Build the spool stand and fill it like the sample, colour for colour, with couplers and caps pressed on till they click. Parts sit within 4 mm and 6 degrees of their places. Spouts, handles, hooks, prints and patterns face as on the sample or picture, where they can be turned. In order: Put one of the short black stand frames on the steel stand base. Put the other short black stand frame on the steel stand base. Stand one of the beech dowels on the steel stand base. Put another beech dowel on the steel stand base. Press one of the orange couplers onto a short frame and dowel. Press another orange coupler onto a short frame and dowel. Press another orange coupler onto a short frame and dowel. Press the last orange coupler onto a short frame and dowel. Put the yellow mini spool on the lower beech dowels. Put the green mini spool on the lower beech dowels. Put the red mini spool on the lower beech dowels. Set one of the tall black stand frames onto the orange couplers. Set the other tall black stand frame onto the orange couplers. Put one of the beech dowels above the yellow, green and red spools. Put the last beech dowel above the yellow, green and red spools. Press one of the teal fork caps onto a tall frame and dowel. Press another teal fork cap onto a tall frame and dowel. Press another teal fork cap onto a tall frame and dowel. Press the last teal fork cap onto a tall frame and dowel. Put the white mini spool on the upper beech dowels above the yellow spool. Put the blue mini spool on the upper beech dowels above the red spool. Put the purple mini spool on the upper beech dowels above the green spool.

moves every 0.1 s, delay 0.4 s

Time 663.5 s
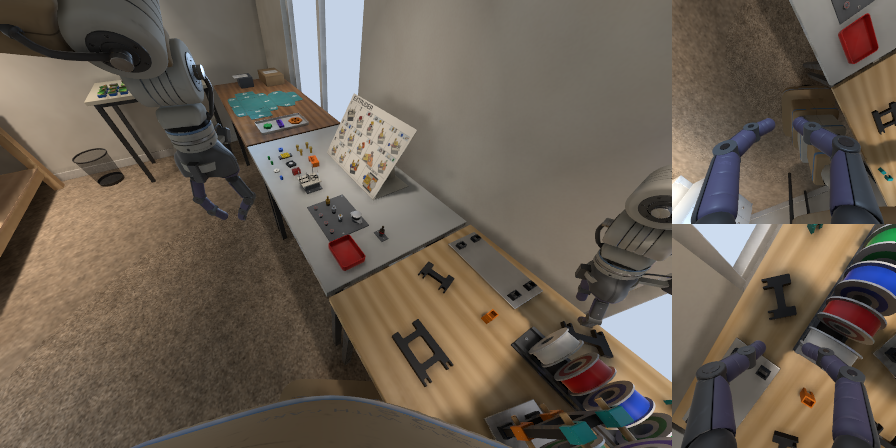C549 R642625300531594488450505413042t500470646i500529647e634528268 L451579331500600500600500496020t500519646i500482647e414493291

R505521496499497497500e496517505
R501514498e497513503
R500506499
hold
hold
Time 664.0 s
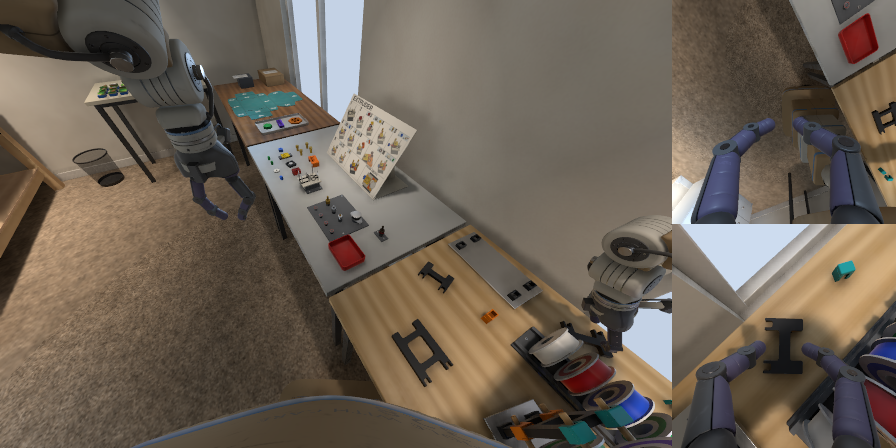C549 R660643294547587484468500405042t500470646i500529647e634543269 L451579331500600500600500496020t500519646i500482647e414493291

hold
hold
R498501499t500505500i500494500
R498504499500499500500
R498506498t500505500i500494500e497510503
R498508498t500505500i500494500e497510503
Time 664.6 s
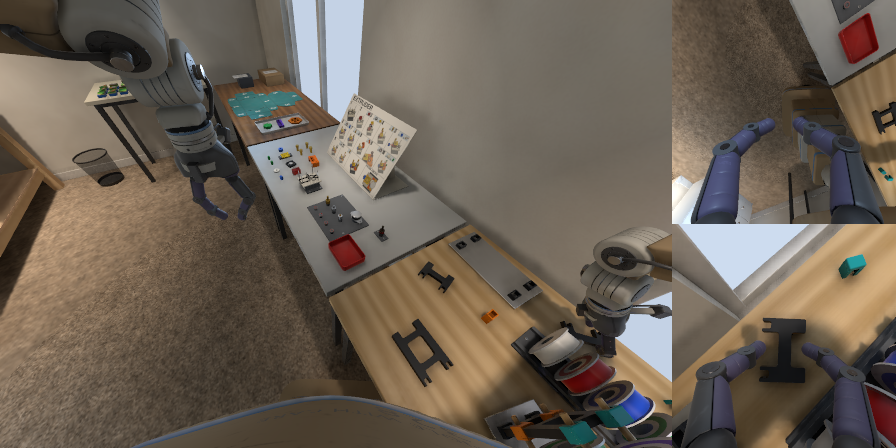C549 R660647293547587484469500405042t500470646i500529647e634546269 L451579331500600500600500496020t500519646i500482647e414493291

R499508498t500505500i500494500e497508503
R499506499t500505500i500494500e497507503
R499503499t500505500i500494500
R499500499t500505500i500494500
Rt500505500i500494500
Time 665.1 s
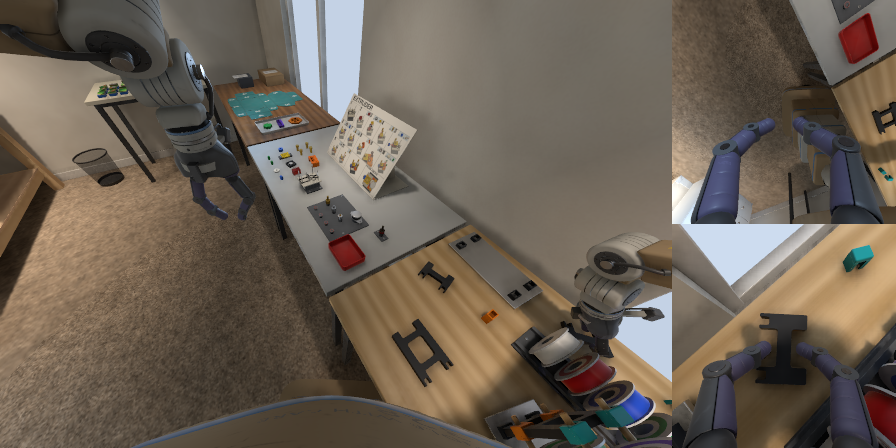C549 R660651293547587485469500405025t500479646i500520647e633550270 L451579331500600500600500496020t500519646i500482647e414493291

Rt500501500i500498499
Rt500513494i500479490
Rt500526486i500462476
Rt500530482i500458471
Rt500524487i500465479
Rt500517492i500473486
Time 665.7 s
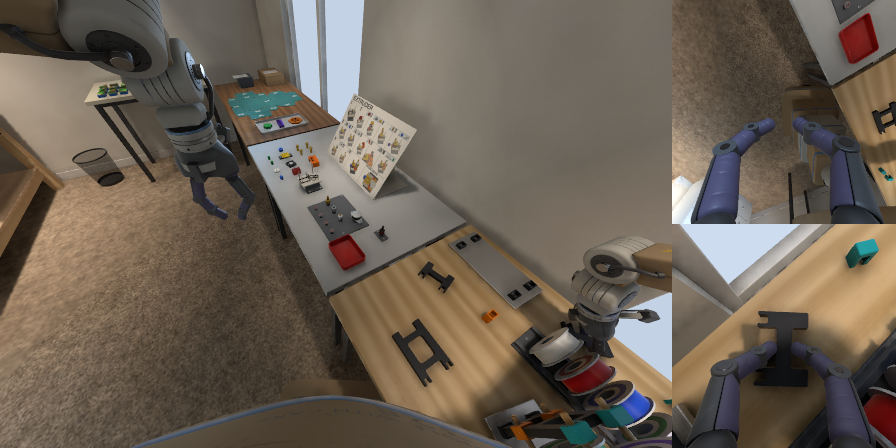C549 R660653293547587485469500405015t500484647i500515647e633551270 L451579331500600500600500496020t500519646i500482647e414493291

Rt500514494i500476489
hold
R499493499
R499486500
R496477504500502500500
R491470510500505501500
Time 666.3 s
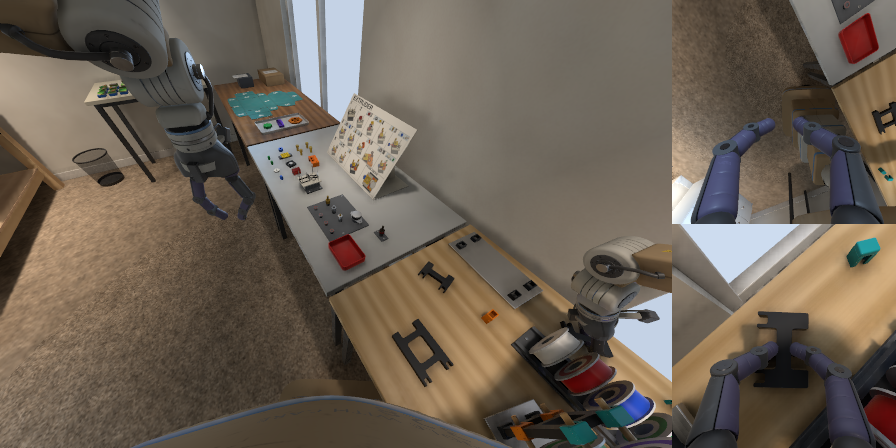C549 R660653293547587485469500405012t500485645i500514646e633551270 L451579331500600500600500496020t500519646i500482647e414493291

R481467521499509502500t500517492i500474486
R470468530499512502500t500521490i500469483e476488535
R461475532499513502500t500524488i500465479e466485542
R454481531500513501500t500527485i500461474e460487542
R449487523500513500500t500526485i500461475e458491538
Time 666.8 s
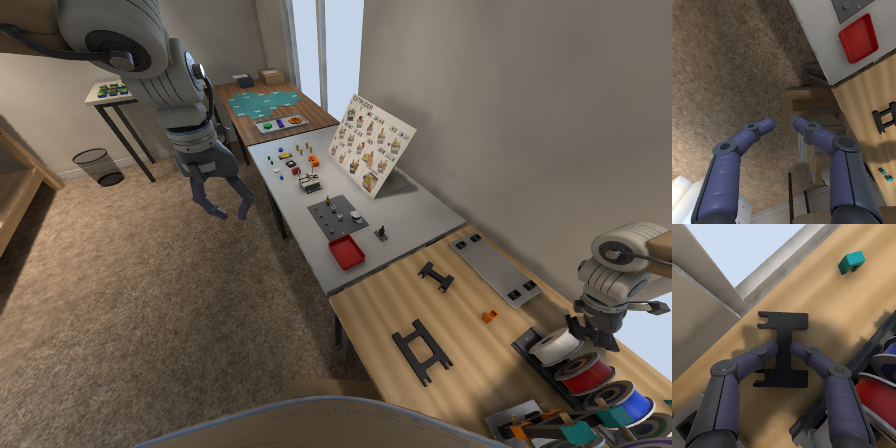C549 R657642297545587483464500407012t500485645i500514646e632545272 L451579331500600500600500496020t500519646i500482647e414493291

R445492516500513500500t500520490i500469483e457493534
R444497509500513500500t500518492i500471485e458494528
R442500503500513500500t500521490i500467481e461498522
R442503498500512500500t500525487i500462477e464501519
R441505495500513500500t500528484i500459472e464503515
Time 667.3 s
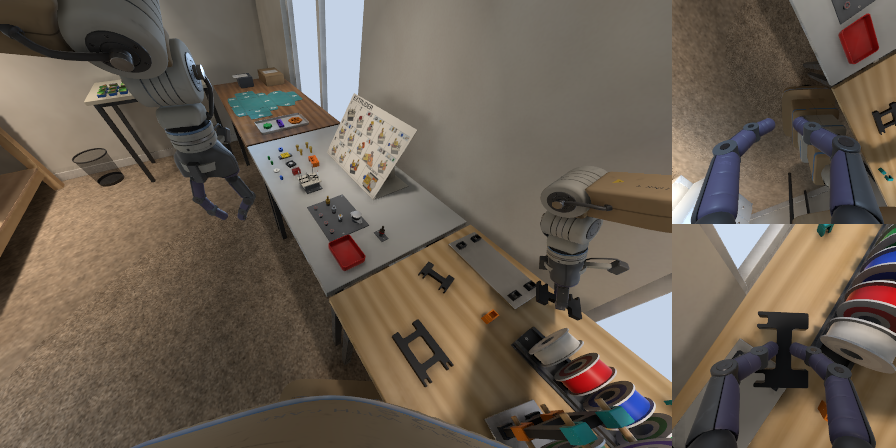C549 R636633311538588473445498416011t500486645i500514646e617539289 L451579331500600500600500496020t500519646i500482647e414493291

R442506493499513500500t500531481i500455467e464508513
R443507492499513499500t500532479i500454465e462509511
R446510491499514499500t500532480e463511508
R450513492499514499500
R462517494500512499500
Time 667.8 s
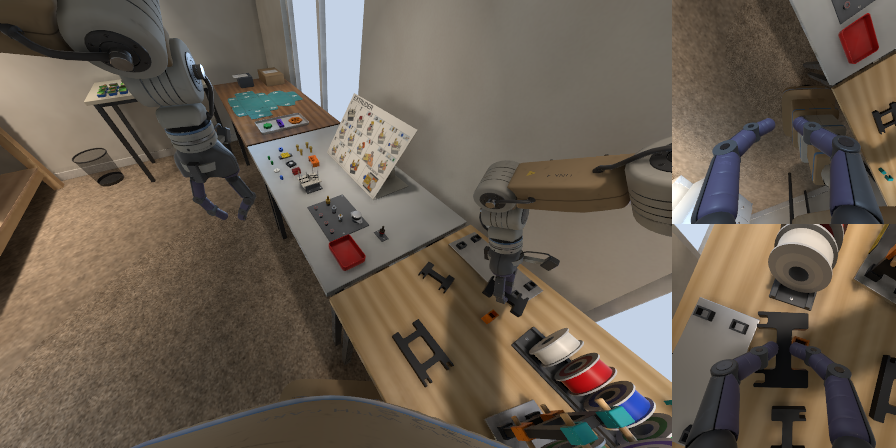C549 R605634314532588465427499432011t500486645i500513646e597538300 L451579331500600500600500496020t500519646i500482647e414493291

R475519495500508500500t500529483i500456469
R487517496500504500500t500524487i500462476
R496512498500502500500t500518491i500469483
R499506498t500514494i500476488
hold
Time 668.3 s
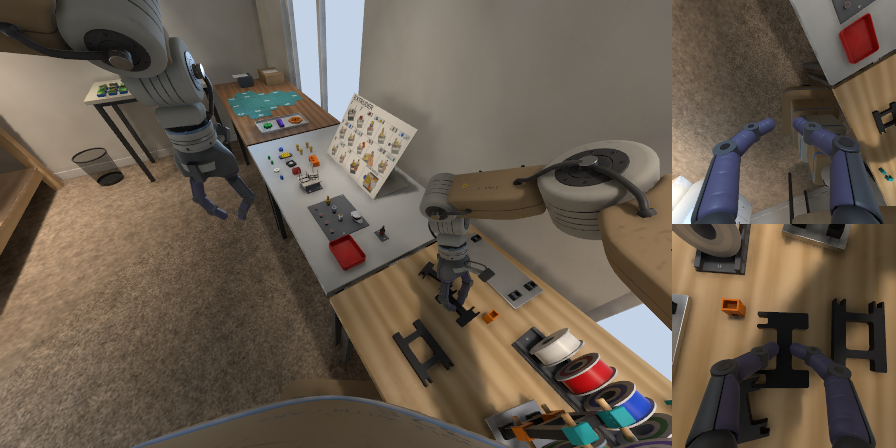C549 R577641310525587457412501452011t500486645i500514646e580545304 L451579331500600500600500496020t500519646i500482647e415493291

hold
hold
hold
R502498498
hold
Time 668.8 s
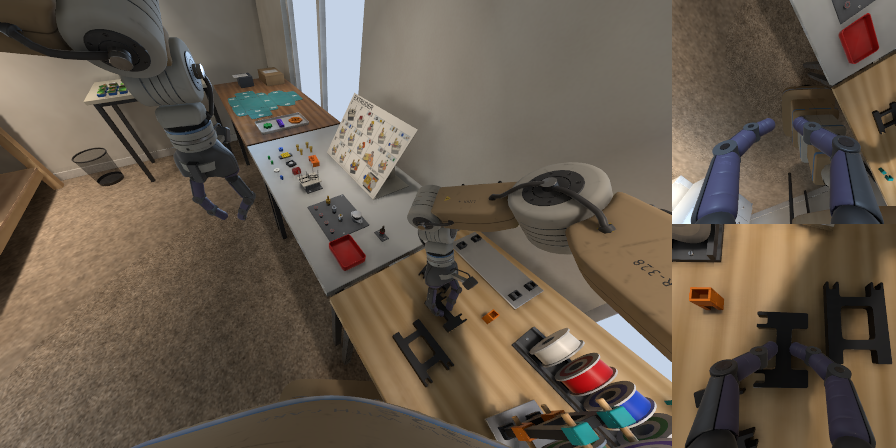C549 R574647310523586455410500455012t500485645i500514646e575551303 L451579331500600500600500496020t500519646i500482647e414493291

hold
hold
R501504497500500501500
R502509496500501501500
R502511496500501501500
R500510497
